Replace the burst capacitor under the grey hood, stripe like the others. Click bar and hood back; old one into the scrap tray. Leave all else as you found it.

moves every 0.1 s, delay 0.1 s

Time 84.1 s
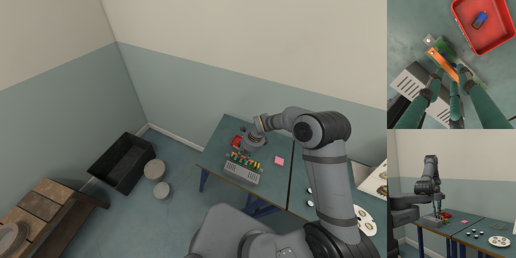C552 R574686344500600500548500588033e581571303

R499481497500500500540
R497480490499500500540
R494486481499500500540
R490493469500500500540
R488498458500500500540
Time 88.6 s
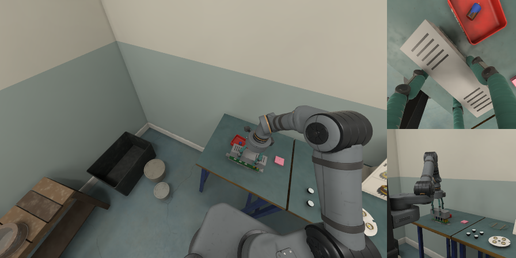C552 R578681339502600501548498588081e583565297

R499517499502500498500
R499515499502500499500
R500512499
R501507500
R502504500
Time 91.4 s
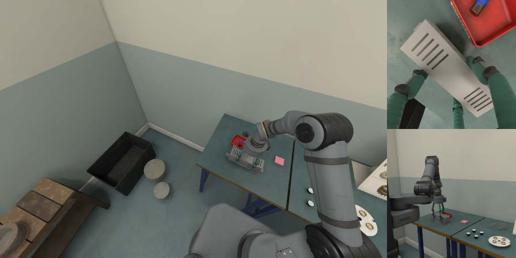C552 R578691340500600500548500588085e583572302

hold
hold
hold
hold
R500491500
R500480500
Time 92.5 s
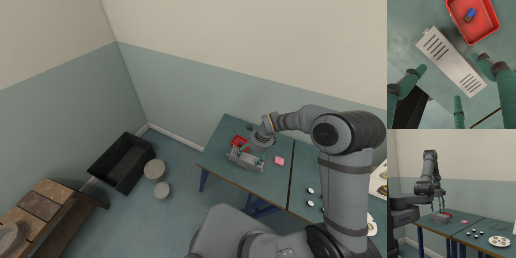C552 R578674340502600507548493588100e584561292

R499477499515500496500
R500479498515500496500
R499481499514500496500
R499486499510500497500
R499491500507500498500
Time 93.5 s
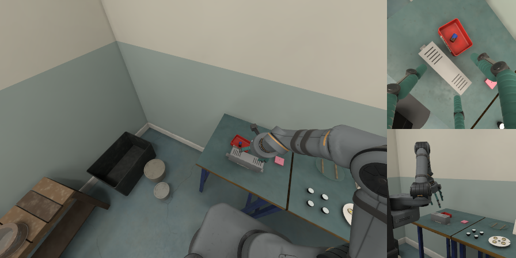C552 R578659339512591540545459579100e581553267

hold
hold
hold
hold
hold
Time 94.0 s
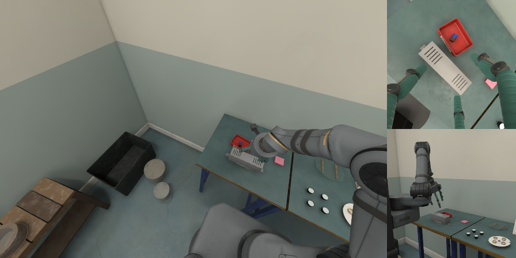C552 R578659339512591540545459579100e581553268

hold
hold
hold
hold
hold
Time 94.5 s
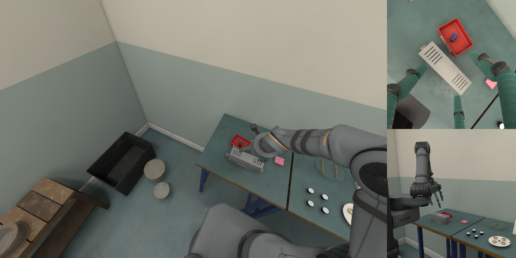C552 R578659339512591540545459579100e581553268

done
